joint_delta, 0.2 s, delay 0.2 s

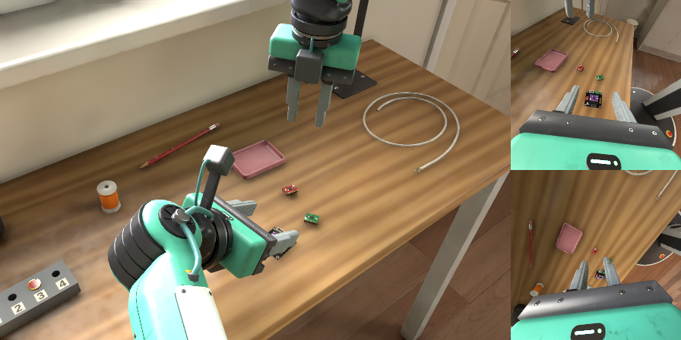R joints 54 60 -52 125 80 -103 -23, 459 -286 141, -1 3 -100, -99 15 1, 30. L joints 56 13 -71 81 -71 70 -72, 493 -139 63, -48 -69 -54, -82 57 0, 64. Torso joints 578. Camera 469 288 565, 7 -72 -69, -99 -14 4

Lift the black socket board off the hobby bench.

R473514495580494510565500 L500503500504500499502500
